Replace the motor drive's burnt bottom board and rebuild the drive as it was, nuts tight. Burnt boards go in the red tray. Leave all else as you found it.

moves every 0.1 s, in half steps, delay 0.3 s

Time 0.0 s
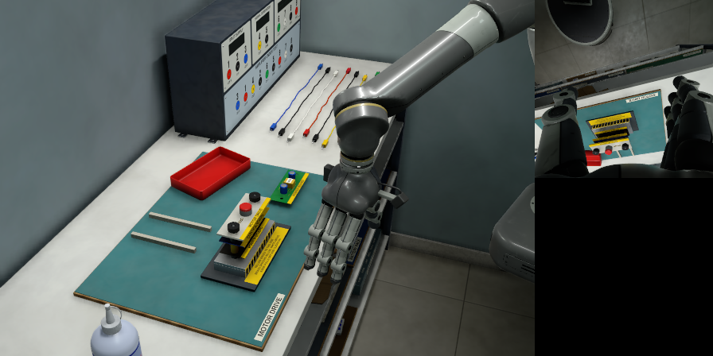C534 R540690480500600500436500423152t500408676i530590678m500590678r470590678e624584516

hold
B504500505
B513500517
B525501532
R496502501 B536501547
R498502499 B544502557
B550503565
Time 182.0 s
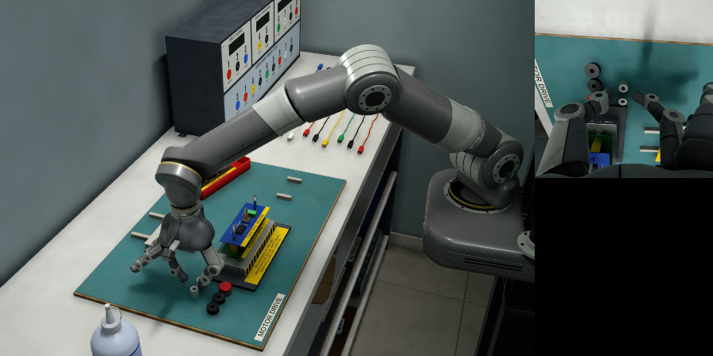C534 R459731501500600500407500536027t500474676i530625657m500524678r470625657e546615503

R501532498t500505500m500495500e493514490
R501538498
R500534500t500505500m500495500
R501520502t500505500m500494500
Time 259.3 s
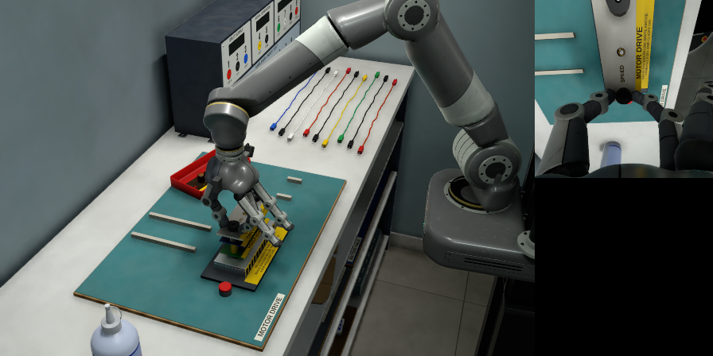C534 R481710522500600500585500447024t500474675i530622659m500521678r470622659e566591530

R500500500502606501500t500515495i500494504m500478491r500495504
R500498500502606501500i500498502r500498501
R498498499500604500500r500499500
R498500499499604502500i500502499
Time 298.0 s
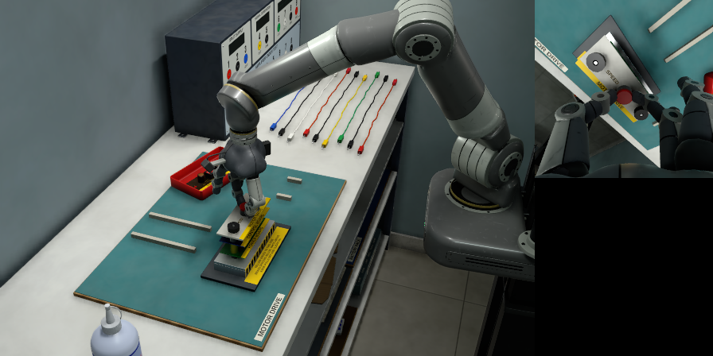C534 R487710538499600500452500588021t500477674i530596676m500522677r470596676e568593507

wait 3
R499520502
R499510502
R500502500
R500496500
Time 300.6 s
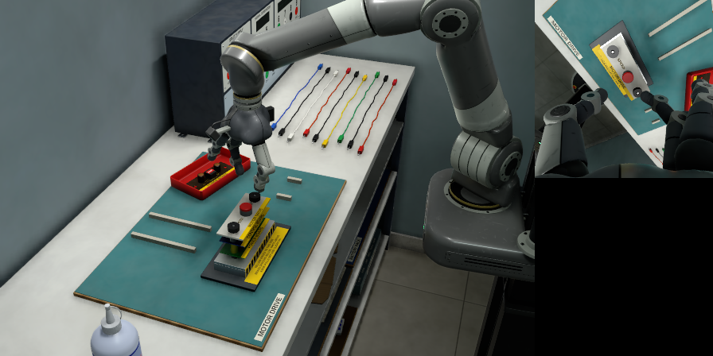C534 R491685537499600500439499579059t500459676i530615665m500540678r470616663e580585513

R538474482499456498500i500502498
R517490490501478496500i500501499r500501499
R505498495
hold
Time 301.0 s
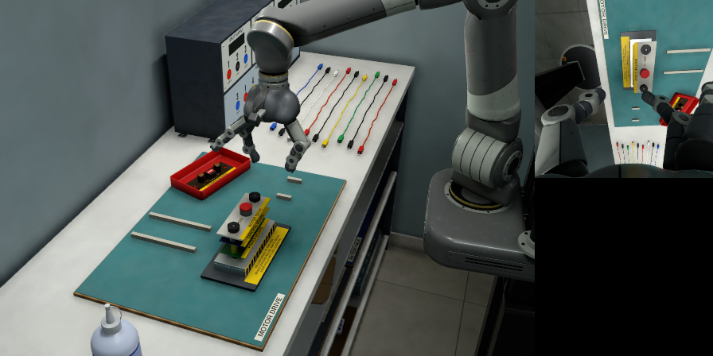C534 R505672530499600500408499539062t500456676i530625657m500542678r470624657e601578525

hold
Ri500503497
hold
hold
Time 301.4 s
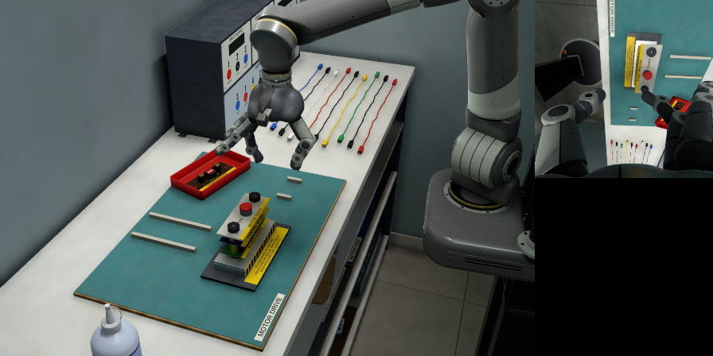C534 R505672530500600500407500537062t500456676i530621661m500542678r470624657e601578525

Ri500503497
hold
Ri500503497
Ri500503497
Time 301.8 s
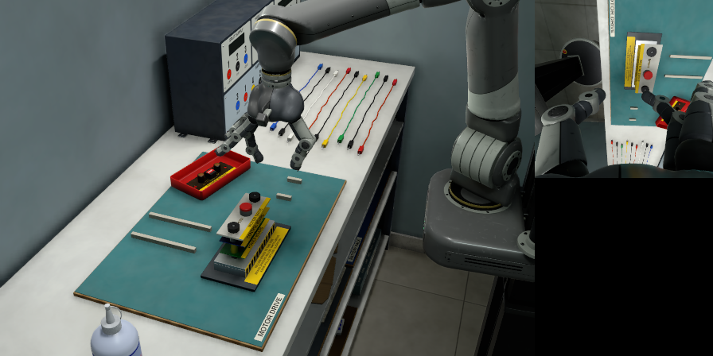C534 R505672530500600500407500537062t500456676i530620662m500542678r470624657e601578525

Ri500506494
hold
hold
hold
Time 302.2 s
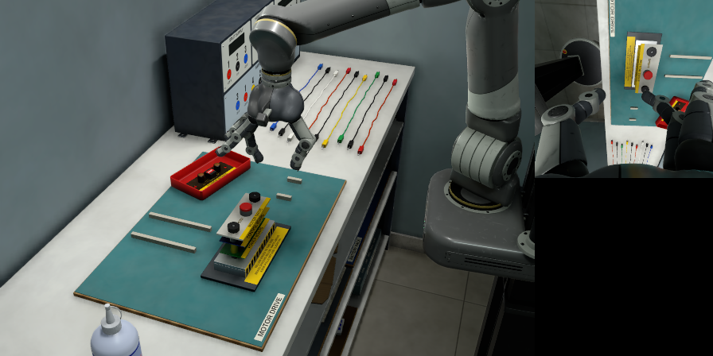C534 R505672530500600500407500537062t500456676i530618663m500542678r470624657e601578525

done
